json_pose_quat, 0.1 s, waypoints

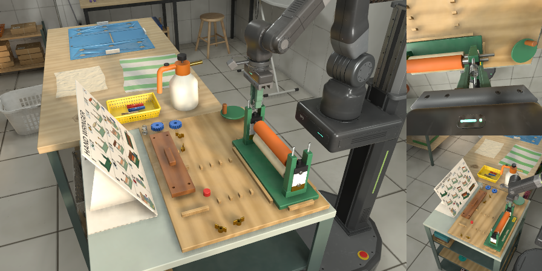R 426 28 190, 0 0 -100, 2 -100 0, 19. Base. Camera 873 911 741, -24 -79 -57, -95 30 -2
{"arm": {"position": [0.426, 0.028, 0.190], "rotation": [0.000, 1.000, 0.011, 0.000], "gripper": 0.019}, "base": [0.000, 0.000, 0.000]}

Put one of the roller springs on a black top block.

{"arm": {"position": [0.427, 0.028, 0.191], "rotation": [0.000, 1.000, 0.010, 0.000], "gripper": 0.000}, "base": [0.000, 0.000, 0.001]}
